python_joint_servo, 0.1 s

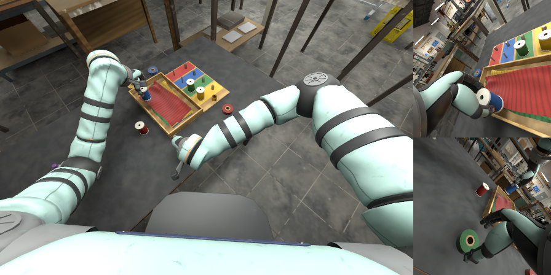R joints 87 17 -99 111 51 -79 114, 340 114 52, 0 0 -100, 76 65 0, 66, tips 12 0 105, 18 79 106, 3 79 105. L joints 34 29 -3 105 55 -110 58, 561 283 131, 0 0 -100, -100 -9 0, 29, tips 12 -17 104, 17 -59 105, 3 -59 105. Torso joints 219. Base. Camera 143 6 581, 44 3 -90, 5 -100 -1
right.servo_j([1.523, 0.288, -1.725, 1.943, 0.895, -1.380, 1.987])
right.gripper.move(0.066)
right.move_thumb(0.012, 0.000, 0.105)
right.move_index(0.018, 0.079, 0.106)
right.move_middle(0.003, 0.079, 0.105)
left.servo_j([0.594, 0.503, -0.044, 1.829, 0.967, -1.924, 1.004])
left.gripper.move(0.029)
left.move_thumb(0.012, -0.017, 0.104)
left.move_index(0.017, -0.059, 0.105)
left.move_middle(0.003, -0.059, 0.105)
torso.move(0.219)
base.move(0.000, 0.000, 0.000)

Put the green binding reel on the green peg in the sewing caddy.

right.servo_j([1.476, 0.274, -1.749, 1.900, 0.837, -1.352, 1.974])
right.move_index(0.018, 0.078, 0.106)
right.move_middle(0.003, 0.078, 0.105)
left.gripper.move(0.014)
left.move_thumb(0.014, -0.034, 0.100)
left.move_index(0.017, -0.049, 0.102)
left.move_middle(0.003, -0.054, 0.103)
